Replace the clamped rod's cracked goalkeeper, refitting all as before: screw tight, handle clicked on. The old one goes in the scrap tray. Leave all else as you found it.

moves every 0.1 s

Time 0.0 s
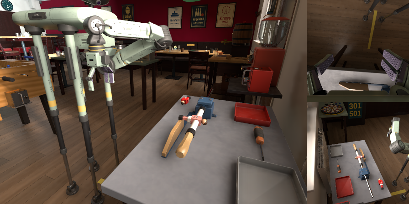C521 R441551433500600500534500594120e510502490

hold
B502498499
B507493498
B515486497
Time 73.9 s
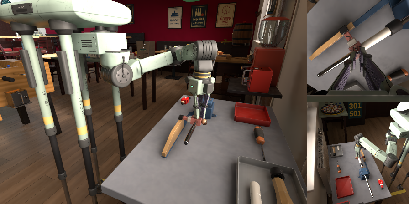C521 R543573406500600500587500550008e530526495

R501500500500487500500
R502500501500463500500
R502500502500445500497
R502500503500439500500
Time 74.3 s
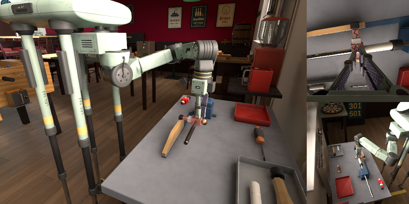C521 R544573407500600500546500589008e529522495

R502500503500438500500
R501500504500439499500
R500500504500439499500e489476503
R499500504500440500500e489476502
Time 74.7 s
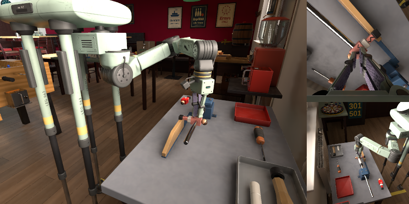C521 R544573408500600500459500591007e526513497

R499500503500440500500e494489502
R498500503500440500500e496495502
R498500502500440500500e499502502
R497500502500438500500e498498501
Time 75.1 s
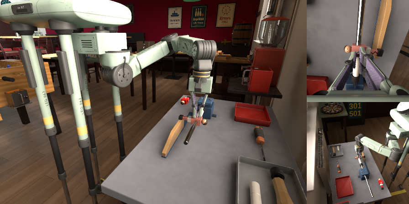C521 R543573409500600500403500526007e524510497

R497500501500439499500e500502501
R497500500500439500500e499498500
R497500500500439500500e501502499
R497500499500439500500e500498498
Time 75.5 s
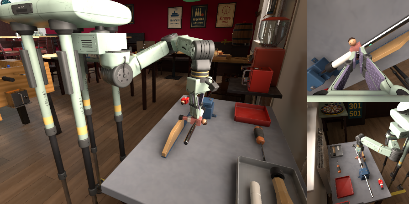C521 R542573409500600500420500440007e523510498

R498500498500439500500e502501498
R498500498500439500500e501498497
R499500497500438500500e503501497
R499500497500440500500e502498497
